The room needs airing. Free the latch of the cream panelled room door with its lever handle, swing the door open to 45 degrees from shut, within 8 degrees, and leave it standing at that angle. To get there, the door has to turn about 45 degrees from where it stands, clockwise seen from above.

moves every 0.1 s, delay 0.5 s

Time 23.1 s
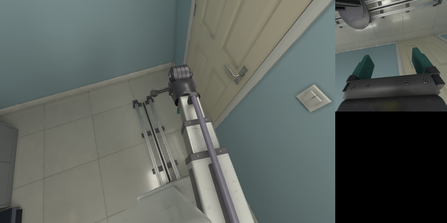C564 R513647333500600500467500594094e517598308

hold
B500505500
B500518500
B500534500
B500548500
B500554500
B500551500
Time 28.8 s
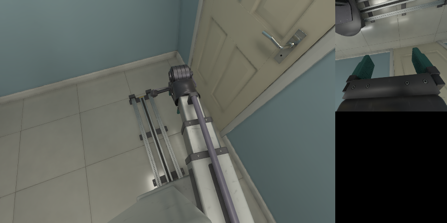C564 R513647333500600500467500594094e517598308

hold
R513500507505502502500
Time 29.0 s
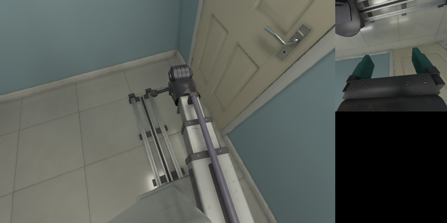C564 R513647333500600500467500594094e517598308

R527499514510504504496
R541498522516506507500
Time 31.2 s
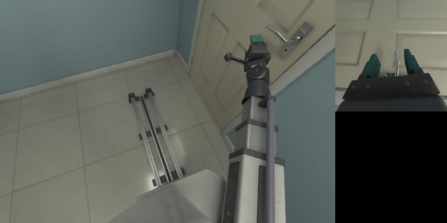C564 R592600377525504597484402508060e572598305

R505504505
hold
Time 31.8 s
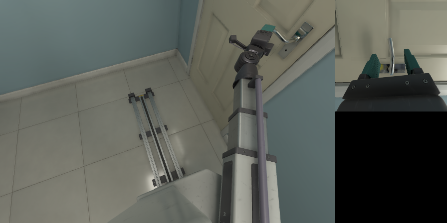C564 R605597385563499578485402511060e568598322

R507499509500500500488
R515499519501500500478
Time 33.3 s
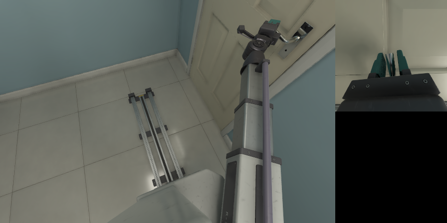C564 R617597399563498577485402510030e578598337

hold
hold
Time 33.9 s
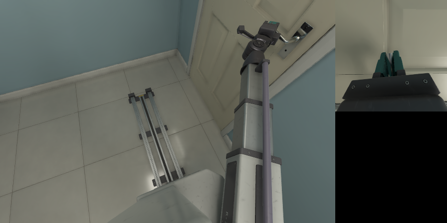C564 R617597399563498577484402511016e578598338

R501516498483500494500
R501517497482500493500
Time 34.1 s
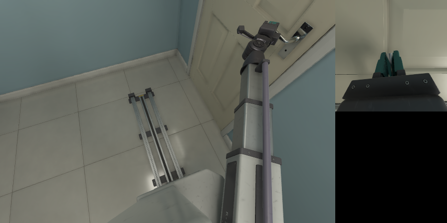C564 R617597399563499577484402511016e578598338

R502518495481500493500
R502518494480500493500
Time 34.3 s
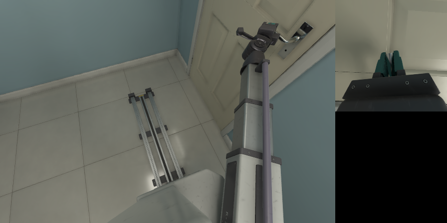C564 R617600399563504577481404520016e578598337

R503518493480500493500
R503517493481500493500
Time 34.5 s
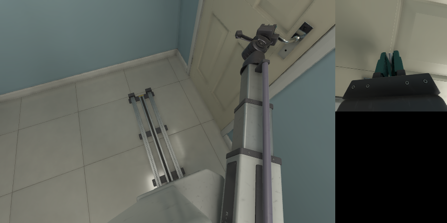C564 R617602399564508577478406528016e578598337

R503515493483501494500
R501512494486501495500
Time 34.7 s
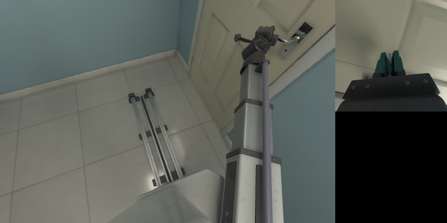C564 R617605398564515575474412540016e578598337

R497508495490501497500
R492505495494502498500
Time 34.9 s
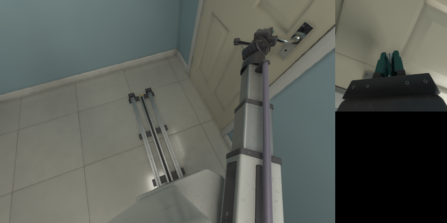C564 R617608396565521573470418549016e578598337

R484503494497504499500
R477501494499505500500
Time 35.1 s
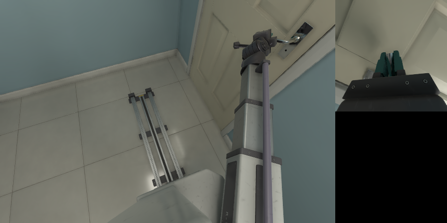C564 R618610396565524572468423556016e579598337

R468499494502506501500
R462497495505506502500
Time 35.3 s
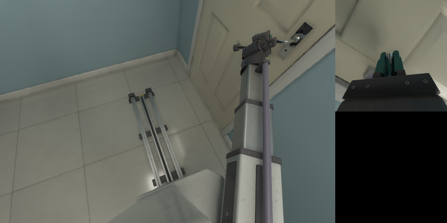C564 R618611395566528570466428561016e578598337

R456494496508507502500
R452491498511507503500
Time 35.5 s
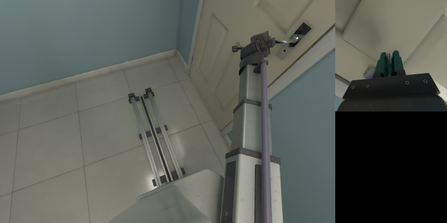C564 R615612393568529568467429563016e575598337

R448489499514507503500
R446488501515507503500
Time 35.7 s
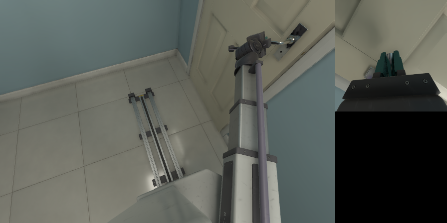C564 R610611392571527565471427562016e569598336

R446487502515507502500
R446487503514507502500
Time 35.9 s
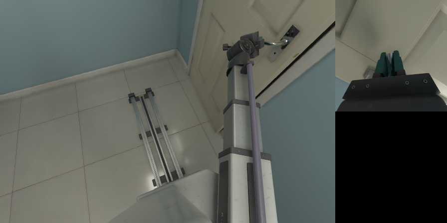C564 R604610392573525563474424560016e565598336

R447488503513507501500
R447489504512507500500
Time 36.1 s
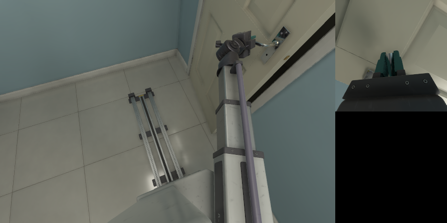C564 R592607391577519560480416551016e551598337

R447492505509508499500
R447494507506508499500
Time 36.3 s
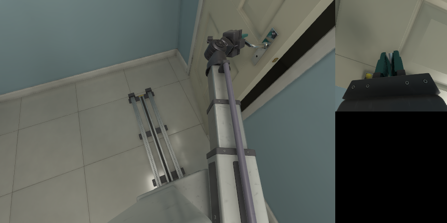C564 R584605391580515558484412545016e546598337

R447496508505508500500
R447497510503507500500
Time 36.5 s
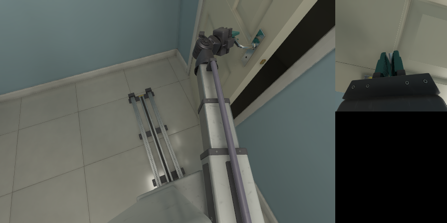C564 R574602392583509554487407535016e536598339

R448499512501507500500
R448499513500507500500
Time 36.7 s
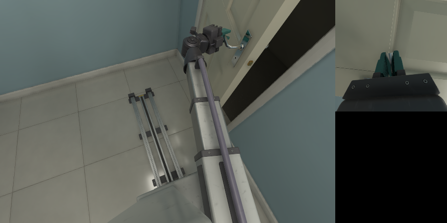C564 R564600392587504550489404527016e526598342

R451500514500507500500
R454500515500506500500
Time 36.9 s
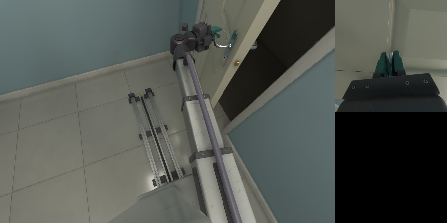C564 R554598393590501544490403522016e516598346

R459500515500505500500
R463500515500504500500
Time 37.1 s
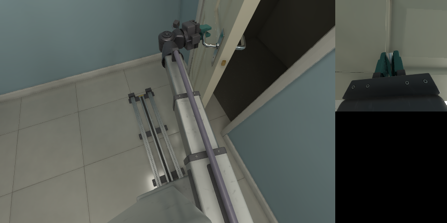C564 R541598395593499536492402520016e502598353

R469501514499503500500
R474500512500503500500
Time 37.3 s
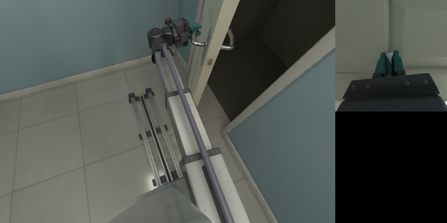C564 R534597397595499532492402519016e497598356

R480500511500502500500
R484499509501501500500
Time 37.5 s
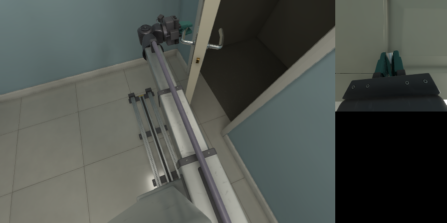C564 R526597399597498526493402518016e488598362

R490499507501500500500
R494498505502499500500
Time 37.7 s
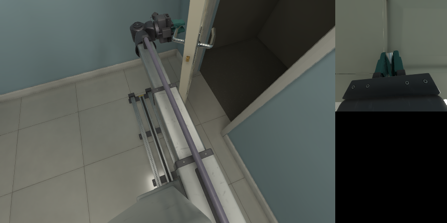C564 R519597402598498522494402518016e481598366

R497498504
hold
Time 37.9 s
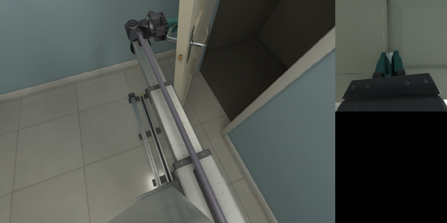C564 R514597404598498519494402519016e476598370

hold
hold
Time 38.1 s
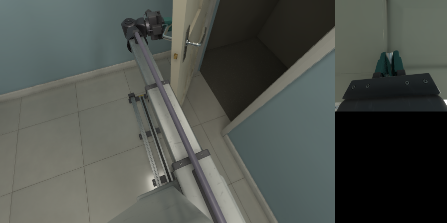C564 R511597405599498517495402519016e472598373

R500500500500500500500
hold
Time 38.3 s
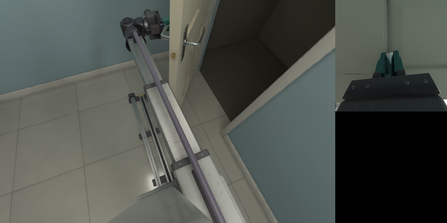C564 R509597405599498516495402519016e470598374

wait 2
R501500500500500500510
R501500500500500500508
hold
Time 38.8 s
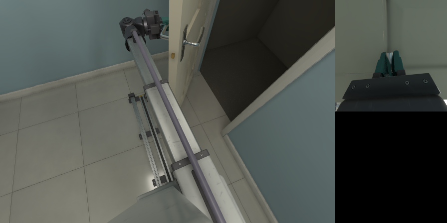C564 R509597405599498516495402519016e470598374

hold
R499500501500500500512
R497499506501495500500
R493499513501490500528
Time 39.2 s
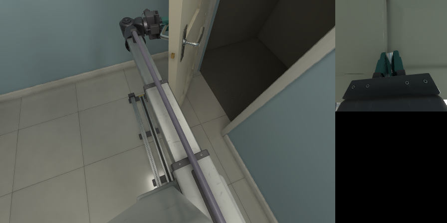C564 R509597405599498516495402519016e470598374

R488499520501485500500
R483500524500482500534
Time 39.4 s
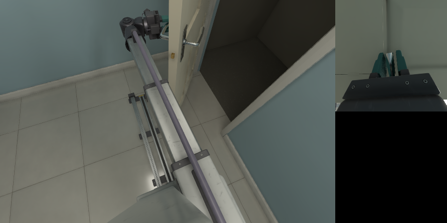C564 R509597406599498516495402519026e470598375

R479500526500481500500
R477500526499480500530
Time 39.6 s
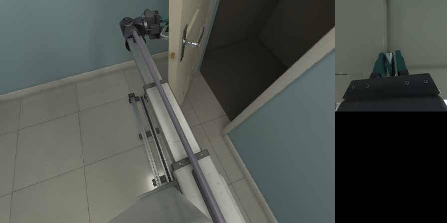C564 R509597406598497517494402518024e470598375

R475500526499480499500
R473500524499480499526
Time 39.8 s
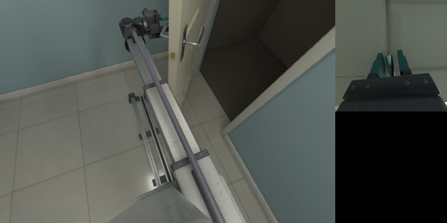C564 R508597409597497523493402517036e470598374

R471500522500480500500
R469500521500479500500
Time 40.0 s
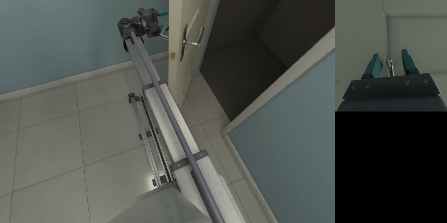C564 R504597413594497535491402516054e468598373

R468500520499480500500
R467501518499480499500
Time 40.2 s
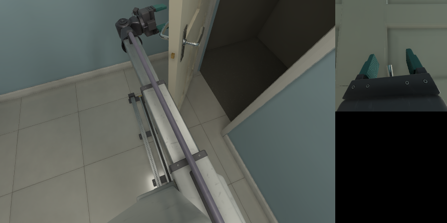C564 R500597419589497546489402515072e467598373

R470501515499483500500
R476500510500486500500
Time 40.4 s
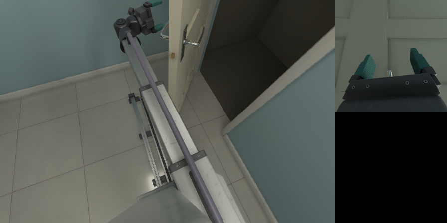C564 R493597424580497560486402514094e464598372

R485500506500491500500
hold
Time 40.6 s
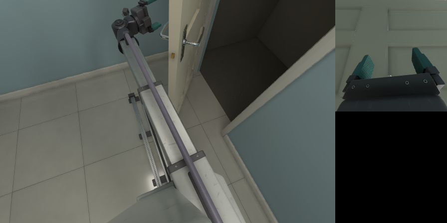C564 R487596428571497570484402512093e463598371

hold
hold
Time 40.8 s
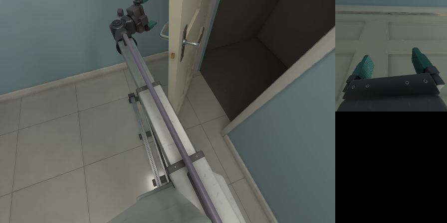C564 R483597431565497576483402511093e462598371

hold
hold
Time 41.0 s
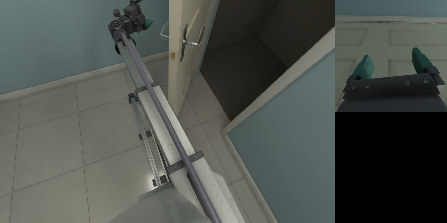C564 R478597433557497582482402509093e460598370

hold
hold
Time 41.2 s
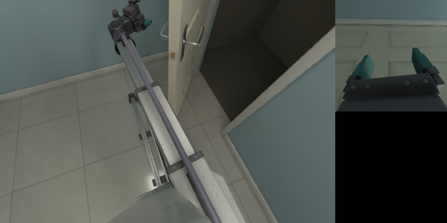C564 R478597433557497582482402509093e460598370

hold
hold
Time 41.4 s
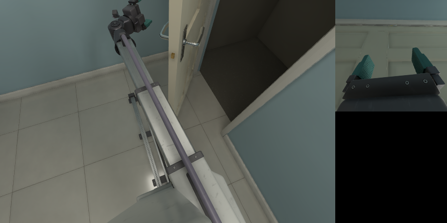C564 R478597433557497582482402509093e461598370

hold
hold
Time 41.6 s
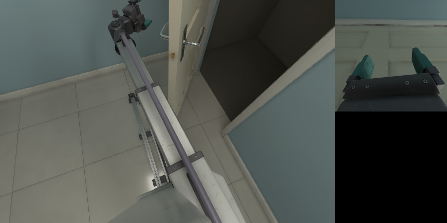C564 R478597433557497582482402509093e461598370

hold
hold
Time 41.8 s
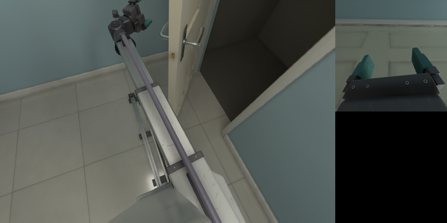C564 R478597433557497582482402509093e461598370

done
